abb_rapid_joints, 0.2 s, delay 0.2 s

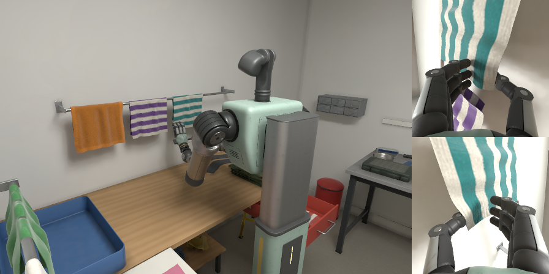R joints 28 5 -14 65 -2 39 15, 788 -136 1136, 72 28 64, -59 -23 77, 35, tips 0 -27 145, 23 27 146, 0 25 146, -23 25 146. L joints 29 -3 -34 62 39 34 16, 762 64 1127, 76 -3 65, 65 -2 -76, 35, tips 0 29 145, 23 -26 146, 0 -24 146, -23 -24 146. Torso joints 785. Base. Camera -687 726 1550, 81 -50 -30, -52 -85 1
T_ROB_R: MoveAbsJ [28.5,5.3,-13.8,64.9,-2.0,39.4,14.7], vmax, fine, tool0;
T_ROB_R: g_MoveTo 34.9;
T_ROB_R: Set_thumb [0.0,-27.2,144.9];
T_ROB_R: Set_index [23.0,26.9,146.3];
T_ROB_R: Set_middle [0.0,25.5,146.5];
T_ROB_R: Set_ring [-23.0,25.4,146.4];
T_ROB_L: MoveAbsJ [29.1,-2.6,-34.5,61.8,39.0,34.4,15.8], vmax, fine, tool0;
T_ROB_L: g_MoveTo 35.3;
T_ROB_L: Set_thumb [0.0,28.7,144.6];
T_ROB_L: Set_index [23.0,-26.2,146.3];
T_ROB_L: Set_middle [0.0,-24.4,146.2];
T_ROB_L: Set_ring [-23.0,-24.3,146.3];
Set_torso [784.5];
Set_base [0.0,0.0,0.0];

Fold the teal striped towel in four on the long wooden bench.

T_ROB_R: MoveAbsJ [29.1,5.0,-13.9,63.2,-1.9,40.4,14.5], vmax, fine, tool0;
T_ROB_R: g_MoveTo 15.8;
T_ROB_R: Set_thumb [0.0,-16.0,144.8];
T_ROB_R: Set_index [23.0,13.3,146.3];
T_ROB_R: Set_middle [0.0,15.9,146.5];
T_ROB_R: Set_ring [-23.0,15.9,146.4];
T_ROB_L: MoveAbsJ [29.6,-3.3,-33.9,59.7,38.9,35.7,16.3], vmax, fine, tool0;
T_ROB_L: g_MoveTo 14.5;
T_ROB_L: Set_thumb [0.0,14.8,144.5];
T_ROB_L: Set_index [23.0,-12.7,146.3];
T_ROB_L: Set_middle [0.0,-14.2,146.1];
T_ROB_L: Set_ring [-23.0,-16.8,146.3];
